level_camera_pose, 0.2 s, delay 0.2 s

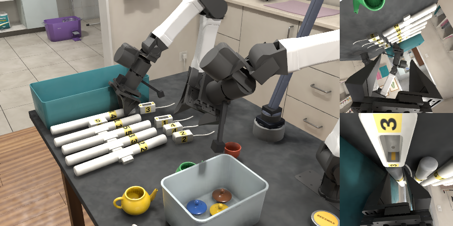R -162 605 1108, -55 81 -21, 50 12 -86, 38. L 49 438 765, -53 57 63, -82 -54 -21, 75. Camera 629, 0 49 87, 100 0 0
R459651527445581479550512414038 L512610441447557563418446479075

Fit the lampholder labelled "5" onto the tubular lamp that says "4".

R466637528440577477549513414038 L512610441447557563418446479074
